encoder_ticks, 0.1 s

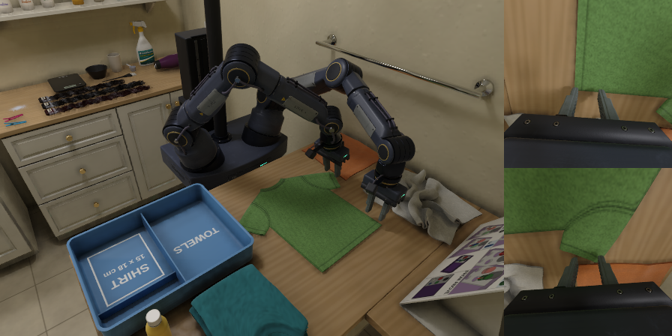R joints -40 54 3 84 -9 46 137, 422 172 42, 0 26 -97, -100 -3 -1, 35. L joints -6 61 10 51 -29 75 -68, 638 119 42, 0 -1 -100, -100 -3 0, 35. Torso joints 450. Base. Camera 964 -587 733, -63 48 -61, 60 80 0
1591,2668,2081,3001,1945,2566,3603,35,1976,2741,2162,2625,1716,2900,1280,35,450,0,0,2048

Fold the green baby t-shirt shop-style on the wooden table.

1595,2682,2078,3008,1945,2544,3600,35,1982,2753,2159,2635,1714,2879,1282,35,450,0,0,2048
